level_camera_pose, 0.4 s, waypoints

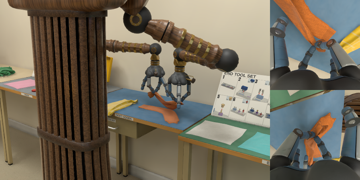R 262 547 1803, 0 100 0, -99 0 12, 1, tips 0 -12 175, 116 0 177, -1 8 173, -116 0 177. L 133 548 2026, 0 100 1, -72 1 -69, 0, tips 0 11 175, 116 0 177, 0 -8 173, -116 0 177. Base. Camera 795, 0 26 97, 100 0 0
R566637701500600500401500512001t500500500i500500500m500500500r500500500 L533637757500600501428501431000t500500500i500500500m500500500r500500500 B500500500

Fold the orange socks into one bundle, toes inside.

R566637701500600500401500512000t500503498m500495497 L533637757500600500428500431000t500495497m500507496
